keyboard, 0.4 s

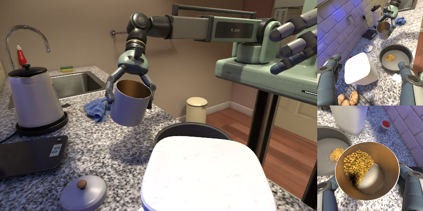R -86 207 499, -9 76 -65, -93 -30 -22, 87, tips 0 -56 145, 12 48 147, -12 48 147. L 184 57 297, -81 55 18, 46 42 78, 126, tips 0 75 145, 12 -74 147, -12 -74 147. Camera 376, -1 41 91, 100 2 0

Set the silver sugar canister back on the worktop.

R> a27 f21 w48 k6 e10 l10 x15
